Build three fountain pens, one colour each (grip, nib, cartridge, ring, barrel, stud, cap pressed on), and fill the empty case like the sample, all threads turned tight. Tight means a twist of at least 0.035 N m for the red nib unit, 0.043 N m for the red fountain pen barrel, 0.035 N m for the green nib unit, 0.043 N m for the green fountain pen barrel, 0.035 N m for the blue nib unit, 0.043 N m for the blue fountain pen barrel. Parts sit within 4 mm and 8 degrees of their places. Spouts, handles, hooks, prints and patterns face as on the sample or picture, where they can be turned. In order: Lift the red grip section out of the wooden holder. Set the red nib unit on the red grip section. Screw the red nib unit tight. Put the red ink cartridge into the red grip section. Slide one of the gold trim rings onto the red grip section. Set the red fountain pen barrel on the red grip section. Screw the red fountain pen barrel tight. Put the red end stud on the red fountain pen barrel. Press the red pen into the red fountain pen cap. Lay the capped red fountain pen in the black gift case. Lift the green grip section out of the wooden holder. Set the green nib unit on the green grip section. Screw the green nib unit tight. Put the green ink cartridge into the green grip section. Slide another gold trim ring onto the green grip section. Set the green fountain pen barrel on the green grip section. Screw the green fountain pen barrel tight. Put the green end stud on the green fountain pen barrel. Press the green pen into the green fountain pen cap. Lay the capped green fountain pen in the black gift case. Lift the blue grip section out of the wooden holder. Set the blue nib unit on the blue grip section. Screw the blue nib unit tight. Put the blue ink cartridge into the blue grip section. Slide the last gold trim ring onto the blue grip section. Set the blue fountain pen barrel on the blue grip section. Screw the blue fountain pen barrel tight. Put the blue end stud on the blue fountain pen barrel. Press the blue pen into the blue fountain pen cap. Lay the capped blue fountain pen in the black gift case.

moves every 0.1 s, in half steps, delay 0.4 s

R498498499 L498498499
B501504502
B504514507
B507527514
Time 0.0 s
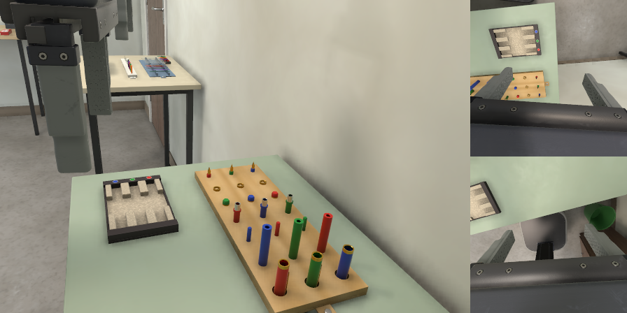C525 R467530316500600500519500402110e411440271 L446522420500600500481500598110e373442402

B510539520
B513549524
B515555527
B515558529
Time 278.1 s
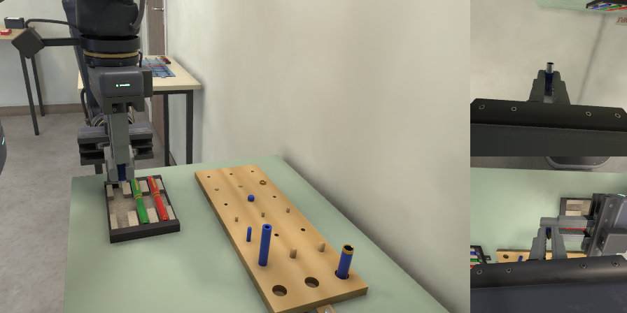C525 R460555357500600500464500593008e430451300 L461559354535500406594500535010e427482413

R497498501500618500500
R497498501500618500500
R497498501500620500500
R497498501500618500500
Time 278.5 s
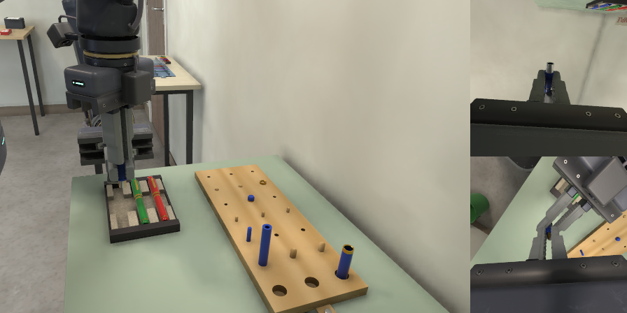C525 R460555357500600500549500587008e428448304 L461559354535500406594500535010e427482413

R497498501500618500500
R497498501500620500500
R497498501500616500500
R497500501500616500500
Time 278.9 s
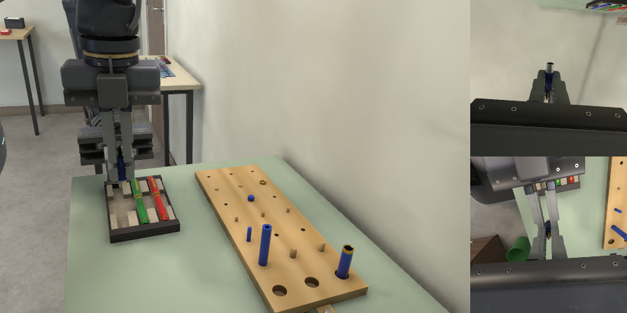C525 R459555357500600500599500516008e425446307 L461559354535500406594500535010e427482413

R499500502500618500500
R499498502500614500500
R497498501500618500500
R497498501500618500500
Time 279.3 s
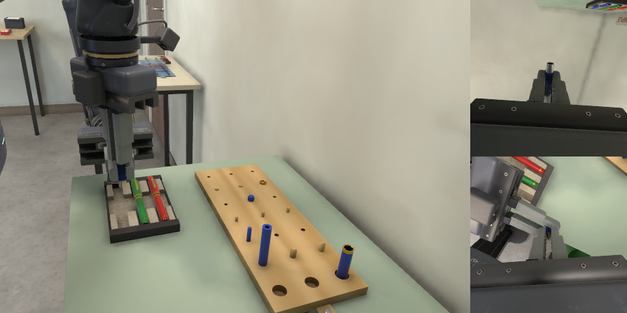C525 R459555357500600500574500433008e424444311 L461559354535500406594500535010e427482413

R498498499500618500500
R500500500500616500500e497498510
R497500501500618500500
R497498501498620499500
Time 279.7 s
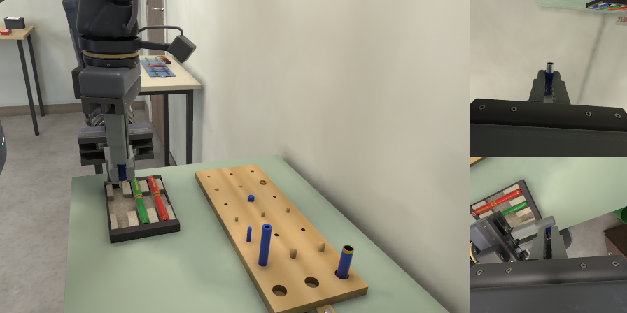C525 R459555357500600500494500400008e422443314 L461559354535500406594500535010e427482413

R497498501498616499500
R497500501500616500500
R498500499500618500500
R498498499500590500500
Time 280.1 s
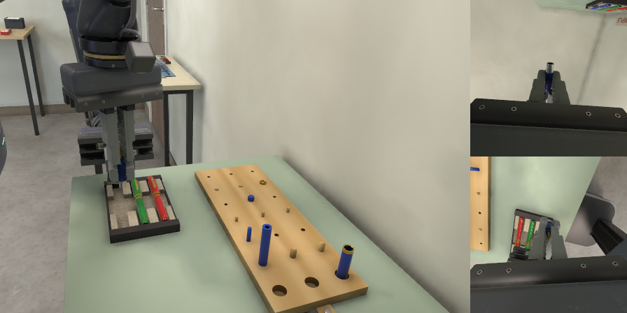C525 R459556357500600500419500442008e421442317 L461559353535500406594500535010e427482413

R497498501500542500500
R497498501498510499500
hold
hold
